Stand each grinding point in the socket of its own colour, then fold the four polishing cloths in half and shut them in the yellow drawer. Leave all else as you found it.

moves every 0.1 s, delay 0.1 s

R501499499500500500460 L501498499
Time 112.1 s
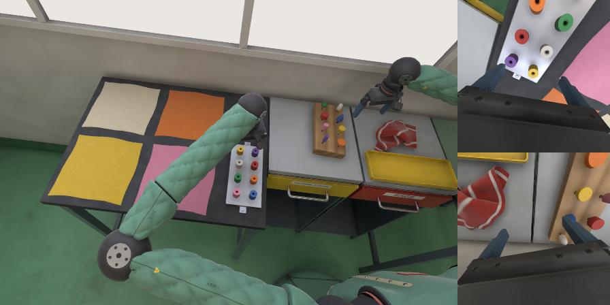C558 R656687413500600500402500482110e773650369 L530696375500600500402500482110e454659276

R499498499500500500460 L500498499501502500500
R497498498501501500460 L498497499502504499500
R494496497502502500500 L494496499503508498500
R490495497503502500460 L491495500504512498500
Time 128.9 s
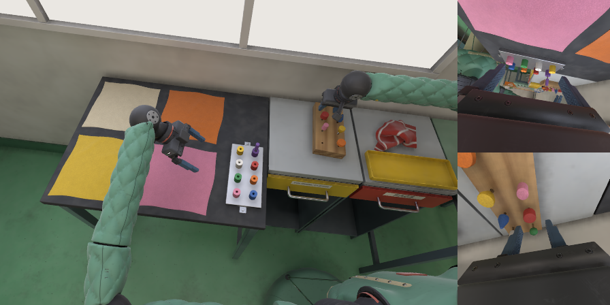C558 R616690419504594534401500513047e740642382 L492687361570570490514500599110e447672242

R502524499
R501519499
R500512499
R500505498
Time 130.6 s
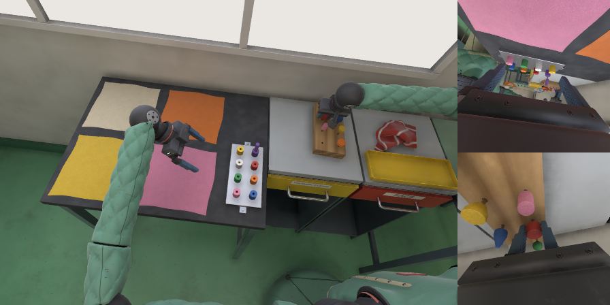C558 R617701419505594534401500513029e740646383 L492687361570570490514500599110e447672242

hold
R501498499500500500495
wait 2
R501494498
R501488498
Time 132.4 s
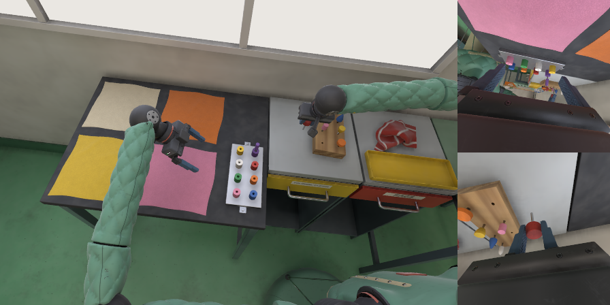C558 R586686396505594534401501513028e710634385 L492687361570570490514500599110e447672242

R455499482500500501500
R455498482
R456498482
R455498481
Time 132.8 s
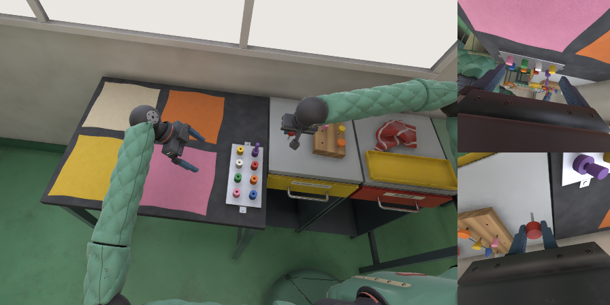C558 R570687384505594534401500513028e692632385 L492687361570570490514500599110e447672242

R455499482
R455499482
R456499482
R458499483
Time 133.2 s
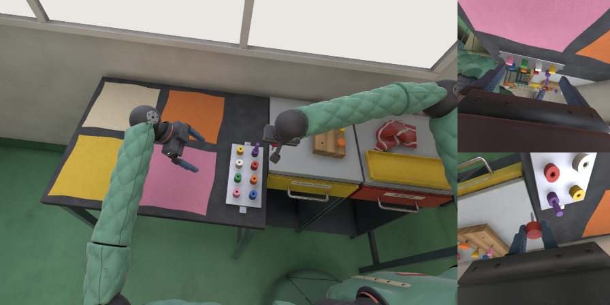C558 R553687372505594534401500514028e674631382 L492687361570570490514500599110e447672242

R464503485
R473507488
R483507492
R491505495
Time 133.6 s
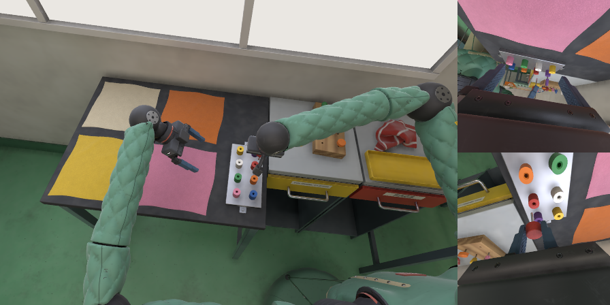C558 R543689365505594534401500513028e664632379 L492687361570570490514500599110e447672242

R497502497
hold
hold
hold
R500499499
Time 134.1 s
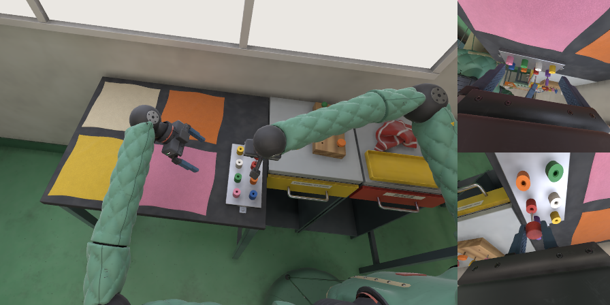C558 R542690364504594534401500513028e661633379 L492687361570570490514500599110e447672242

hold
R500501498
R500502497
R499503498
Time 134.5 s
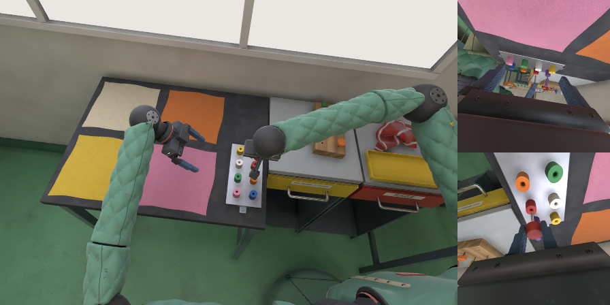C558 R541691363504594534401500513028e661633379 L492687361570570490514500599110e447672242

R500503498
R501504499
R501504499
R501504499
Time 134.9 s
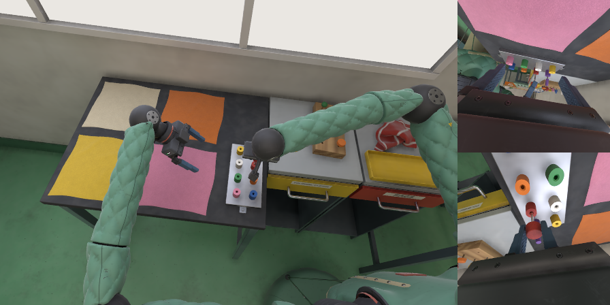C558 R541693363504594534401500513028e660634379 L492687361570570490514500599110e447672242

R501504499
R500498499
R500495499
hold
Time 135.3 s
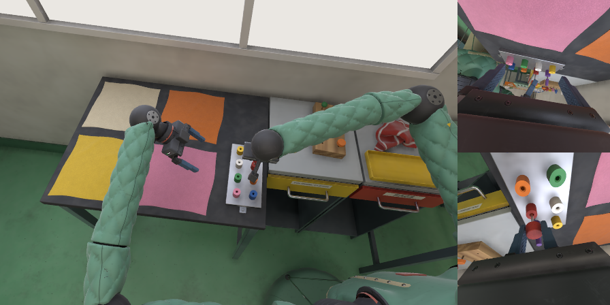C558 R541694363505594534401501513028e660634379 L492687361570570490514500599110e447672242

hold
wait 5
R502499499
R502500499
R502502499
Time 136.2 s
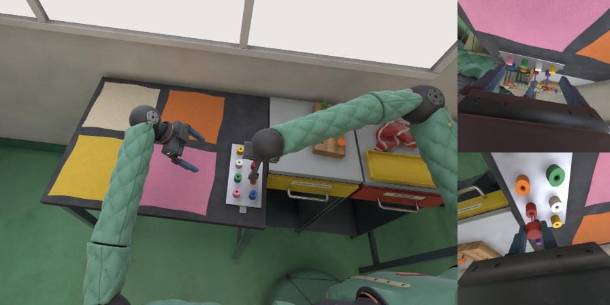C558 R541694363504594534401500513028e661634379 L492687361570570490514500599110e447672242

R501502499
R501502499
R501503499
R501503499
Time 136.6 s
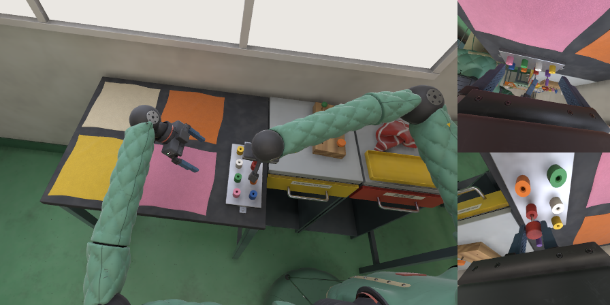C558 R542695363504594534401500513028e661635380 L492687361570570490514500599110e447672242

R501502499
R500502498
R500503498
R501503499
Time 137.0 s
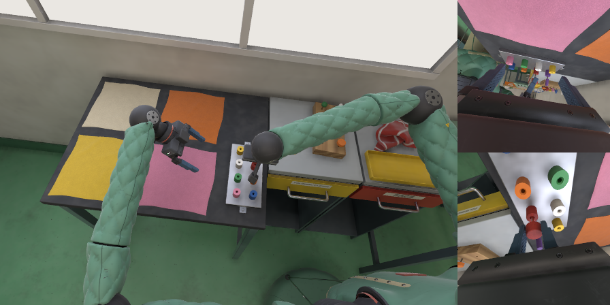C558 R541698363505594534401500513028e660636380 L492687361570570490514500599110e447672242

R501503499
R501503499
R501502499
R501501499
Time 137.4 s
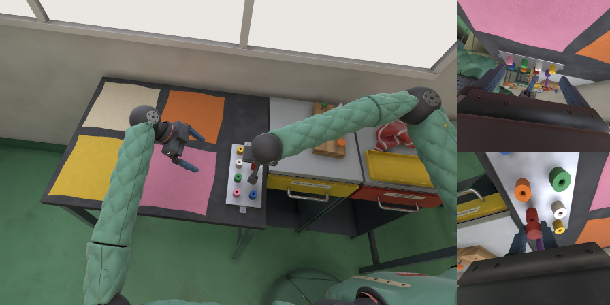C558 R542699363504594534401500513028e660637380 L492687361570570490514500599110e447672242

R501501499
R501502499
hold
R501501499
hold
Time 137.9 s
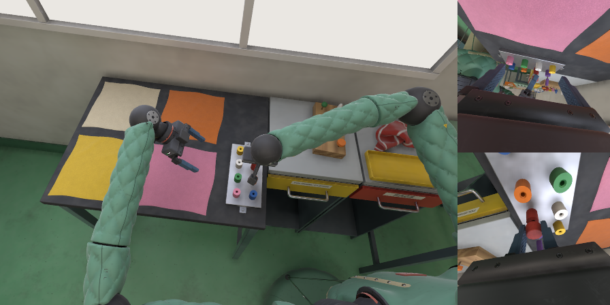C558 R542700363504594534401500513028e660637380 L492687361570570490514500599110e447672242

R501498499
hold
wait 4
R501499499500500500514
hold
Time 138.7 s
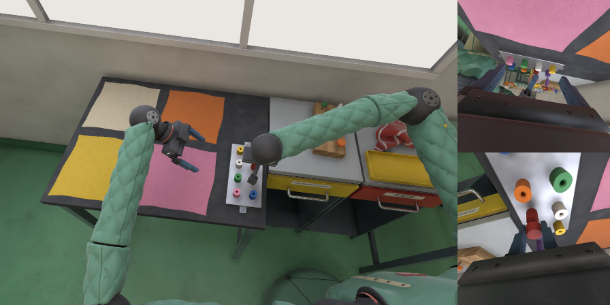C558 R542700363504594534401500513028e660637380 L492687361570570490514500599110e447672242

hold
hold
hold
hold
R500492498
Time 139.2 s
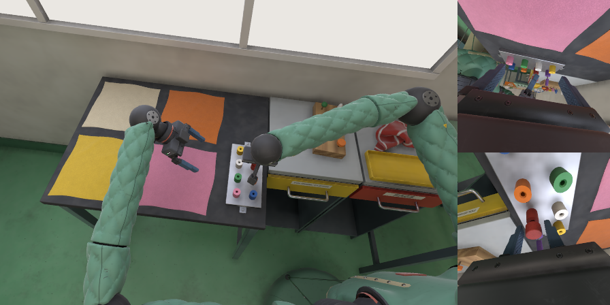C558 R542700363505594534401500513042e660638380 L492687361570570490514500599110e447672242

R500485498
R501475499
R504469499500501500507
R514470499
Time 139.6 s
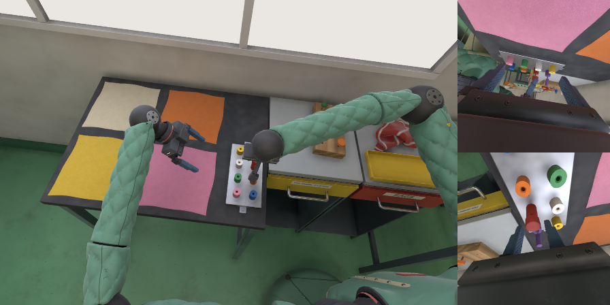C558 R542692363505594534401500514048e661633379 L492687361570570490514500599110e447672242

R526476498
R538484499
R546491499
R550497498
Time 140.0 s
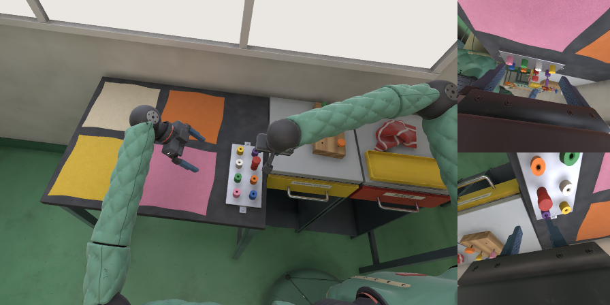C558 R553685366505594534401500514049e670630381 L492687361570570490514500599110e447672242

R550499498
R549499498
R549498498
R549498498
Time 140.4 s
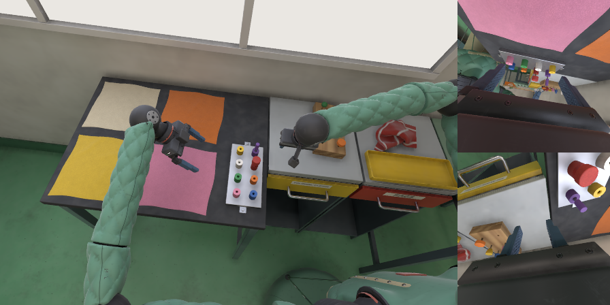C558 R575685372504594534401500514049e695631385 L492687361570570490514500599110e447672242

R550498498
R549499498
R550499498e543505486
R549499498
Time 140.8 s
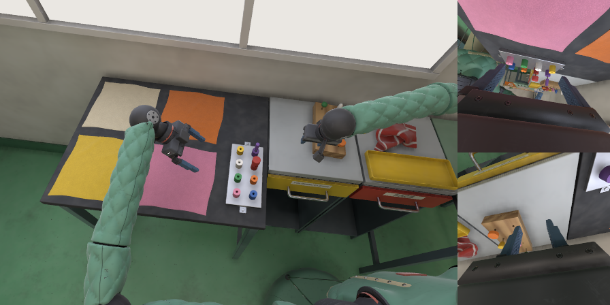C558 R594685377504594534401500514049e716633385 L492687361570570490514500599110e447672242

R549498498
R549498498
R548499498
R547503498
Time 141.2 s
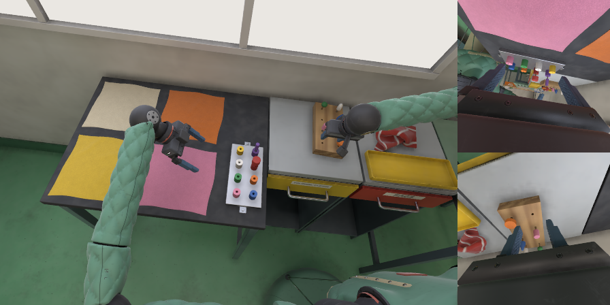C558 R614685383504594534401500514049e737636381 L492687361570570490514500599110e447672242

R544508498e535512480
R531515498
R518521498
R506525499
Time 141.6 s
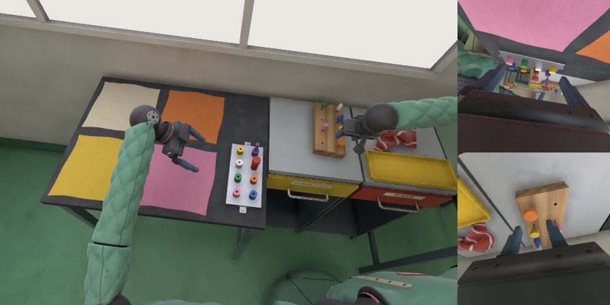C558 R626690386505594534401500514049e749639378 L492687361570571490514500599110e447672242

R503525499
R501519499
R501512499
R501506499
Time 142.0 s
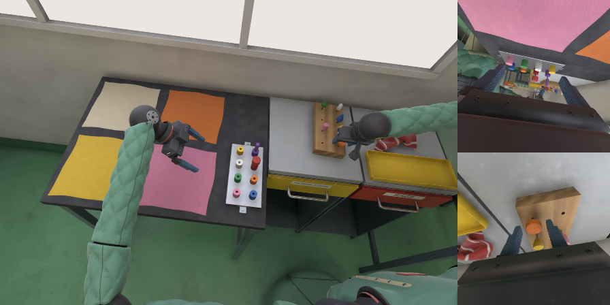C558 R627699386505594534401500514049e750645379 L492687361570570490514500599110e447672242

hold
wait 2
R501499499500500500495
hold
hold
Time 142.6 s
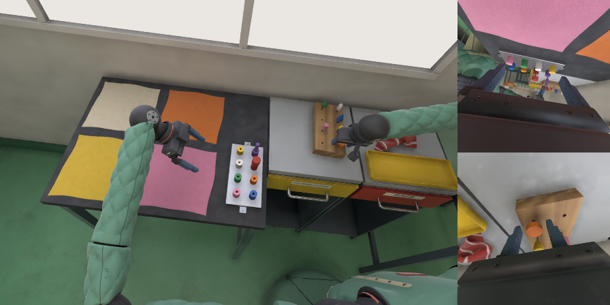C558 R627701386505594534401500514049e750646380 L492687361570570490514500599110e447672242

hold
R500498499500500500495
hold
R501499499500500500495
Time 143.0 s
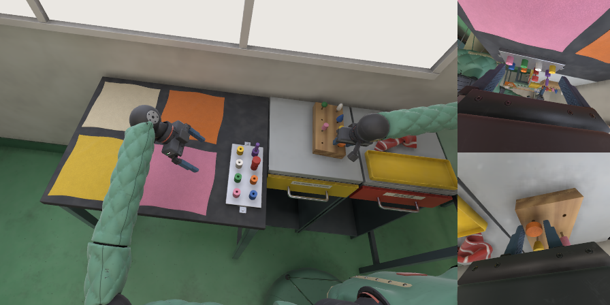C558 R627700386505594534401500514039e750646380 L492687361570570490514500599110e447672242

R501499499
R501499499501500500495
hold
R501498499500500500495
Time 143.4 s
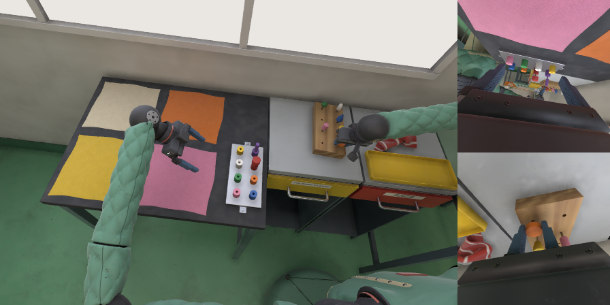C558 R627701386505594534401500514031e750646380 L492687361570570490514500599110e447672242

hold
R501499499500500500495
hold
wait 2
R501494499
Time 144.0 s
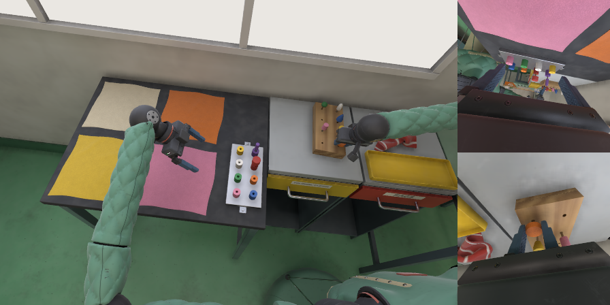C558 R627701386505594534401500514030e750646380 L492687361570570490514500599110e447672242

R501488499
R500479498
R498473498e495486500
R489471498
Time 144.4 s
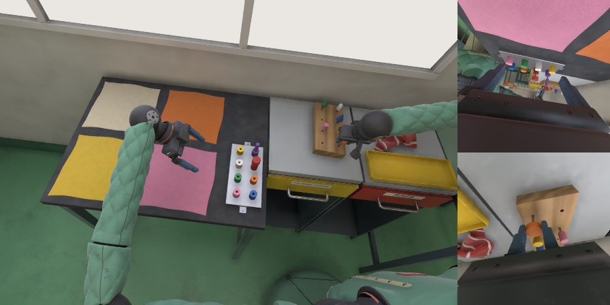C558 R627695386505594534401500514030e750644379 L492687361570570490514500599110e447672242

R478474496
R465483494
R457492494
R452498493e453493526
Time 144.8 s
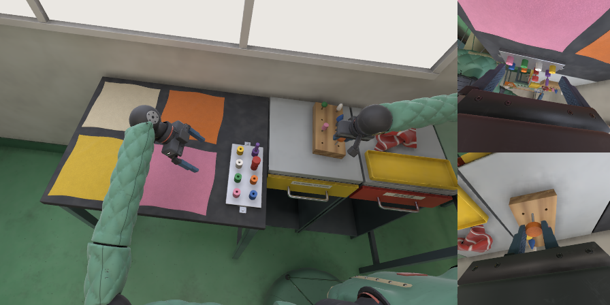C558 R615686381506594534401501514030e736636382 L492687361570570490514500599110e447672242

R451499493e452493524
R452499492e453494522
R452498492
R453498493
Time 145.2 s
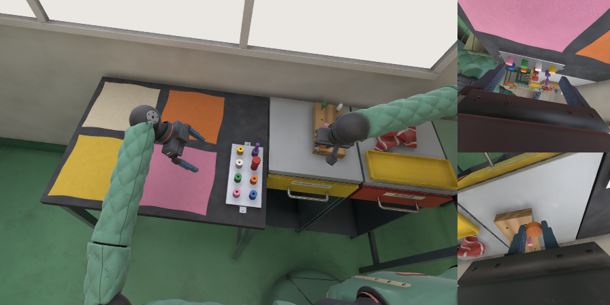C558 R596687373506594534401501514030e715632384 L492687361570570490514500599110e447672242

R452499493
R452499492
R452499492
R453498493
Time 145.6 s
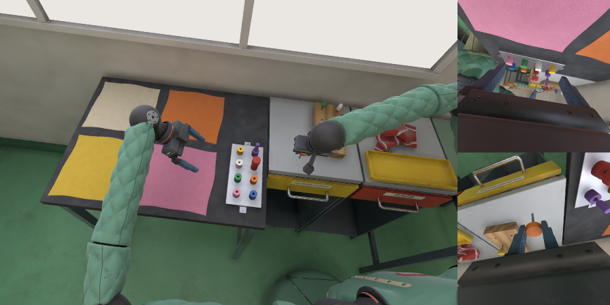C558 R577687364506594534401501514030e694630384 L492687361570570490514500599110e447672242

R453498493
R452499492
R452499492
R452499493
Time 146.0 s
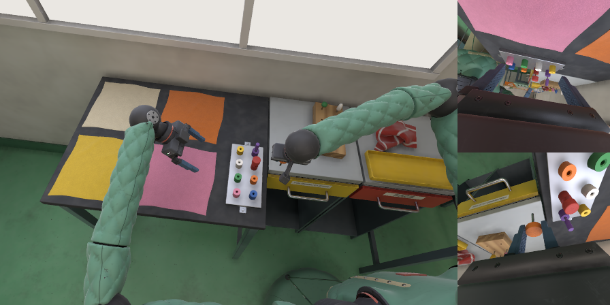C558 R560687357506594534401501515030e678630382 L492687361570570490514500599110e447672242

R455499494
R463503494
R472507495
R482508496
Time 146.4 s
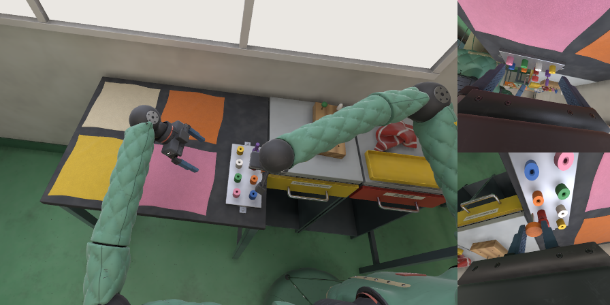C558 R544688350506594534401501514030e660630378 L492687361570570490514500599110e447672242

R489505497
R496502498
hold
hold
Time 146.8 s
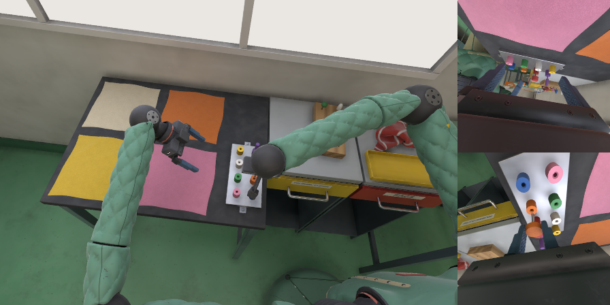C558 R540691349505594534401500514030e655631376 L492687361570570490514500599110e447672242

R501498499
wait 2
R501500498
R501501498
R501503497
R500503498
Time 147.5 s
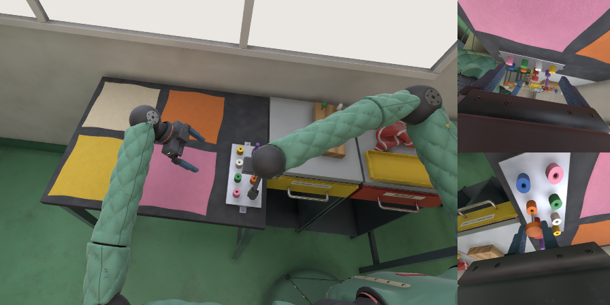C558 R540691348505594534401500514030e654632376 L492687361570570490514500599110e447672242

R500504498
R501504499
R501504499
R501504499
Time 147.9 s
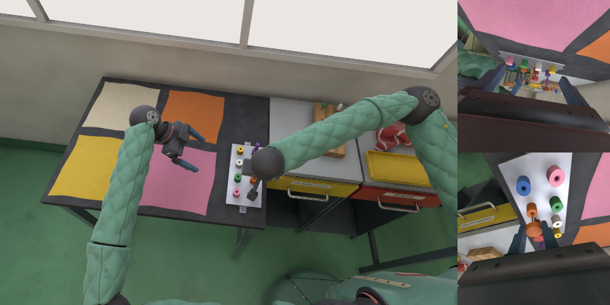C558 R540694348505594534401500514030e654633377 L492687361570570490514500599110e447672242

R501504499
R501504499
R501504499
R501504499
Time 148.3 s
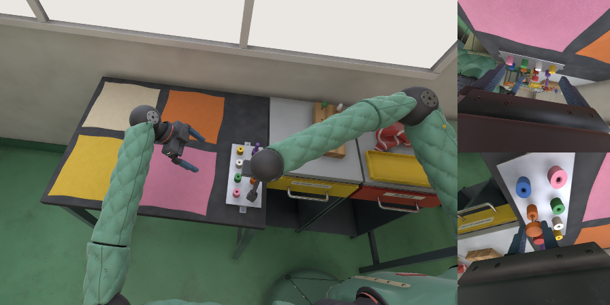C558 R540696348505594534401501514030e654634377 L492687361570570490514500599110e447672242

R501504498
R501504498
R501504499
R501504499
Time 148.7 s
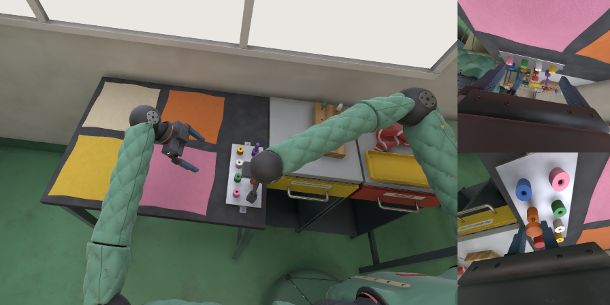C558 R540698348505594534401500514030e654635377 L492687361570570490514500599110e447672242

R500503499
R500502499
R501501499
R501501499
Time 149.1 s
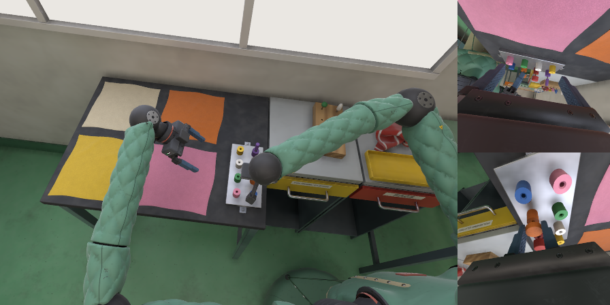C558 R540700348506594534401501514030e654636377 L492687361570570490514500599110e447672242

R501501499
R501502499
hold
R501499499
hold
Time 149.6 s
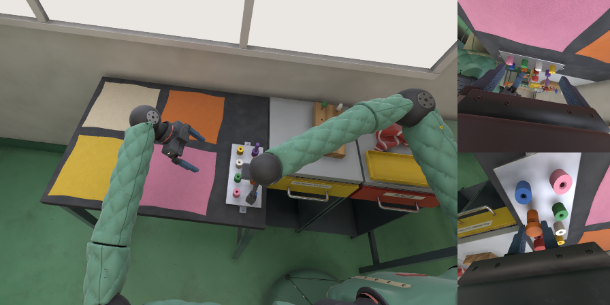C558 R540700348505594534401500514030e653636377 L492687361570570490514500599110e447672242

hold
hold
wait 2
R501499499500500500515
hold
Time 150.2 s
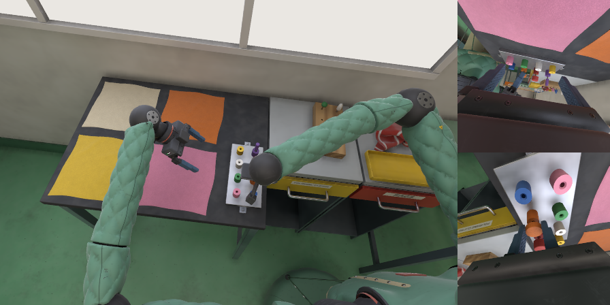C558 R540700348505594534401500514030e654636377 L492687361570570490514500599110e447672242

hold
hold
hold
hold
R501492499
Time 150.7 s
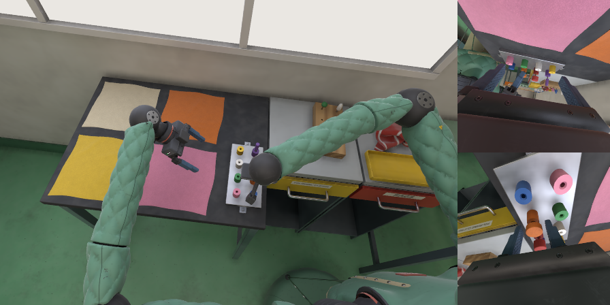C558 R540700348505594534401500514045e654636377 L492687361570570490514500599110e447672242

R501485499
R501476499500499501500
R503471499
R512470503
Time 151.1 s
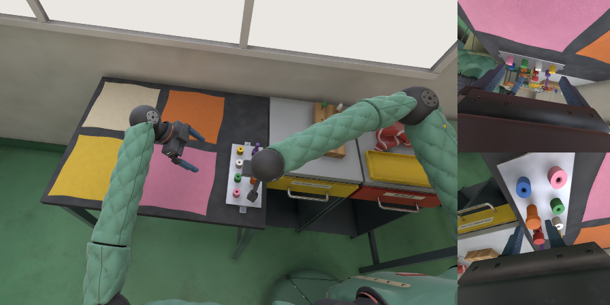C558 R540692348504594534401500513045e655632377 L492687361570570490514500599110e447672242

R523475507500500500496
R535484511
R543491514
R545497516
